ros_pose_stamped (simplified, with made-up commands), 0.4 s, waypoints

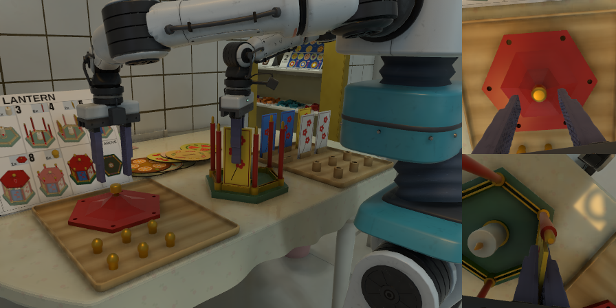R 422 82 112, 0 0 -100, -44 90 0, 3. L 561 354 102, 0 0 -100, 0 -100 0, 56. Base. Camera -203 745 391, 67 -69 -28, -71 -70 1
right_pose: {position: {x: 0.4219, y: 0.0819, z: 0.1122}, orientation: {x: 0.225, y: -0.974, z: -0.002, w: 0.000}}
right_gripper: {position: 0.0034}
left_pose: {position: {x: 0.5605, y: 0.3540, z: 0.1021}, orientation: {x: -1.000, y: -0.001, z: 0.001, w: 0.002}}
left_gripper: {position: 0.0558}
base: {forward: 0.0000, left: 0.0000, turn_left: 0.000}

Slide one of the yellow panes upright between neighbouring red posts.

right_pose: {position: {x: 0.4219, y: 0.0819, z: 0.1082}, orientation: {x: 0.225, y: -0.974, z: -0.003, w: -0.009}}
right_gripper: {position: 0.0000}
left_pose: {position: {x: 0.5611, y: 0.3539, z: 0.1017}, orientation: {x: -1.000, y: -0.001, z: 0.001, w: -0.001}}
